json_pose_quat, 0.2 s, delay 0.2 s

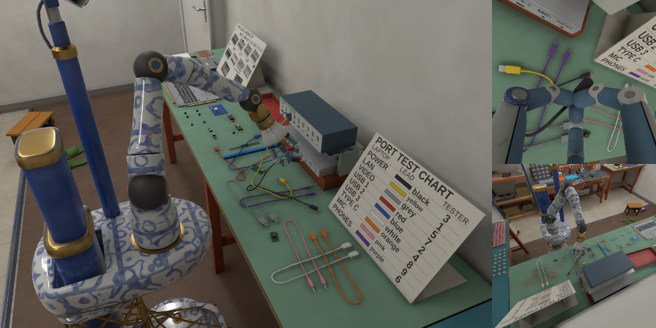R 545 89 950, 45 -32 -84, -17 -95 27, 0, tips 0 -7 133, 6 4 130, -7 7 133. Base. Camera 26 -916 1722, 27 77 -57, 94 -35 -3
{"arm": {"position": [0.545, 0.089, 0.950], "rotation": [0.152, 0.957, -0.052, 0.242], "gripper": 0.000, "thumb": [0.000, -0.007, 0.133], "index": [0.006, 0.004, 0.130], "middle": [-0.007, 0.007, 0.133]}, "base": [0.000, 0.000, 0.000]}

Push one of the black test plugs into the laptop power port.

{"arm": {"position": [0.547, 0.198, 0.958], "rotation": [0.123, 0.955, 0.053, 0.266], "gripper": 0.003, "thumb": [0.000, 0.008, 0.122], "index": [-0.007, -0.004, 0.119], "middle": [0.011, -0.007, 0.115]}}
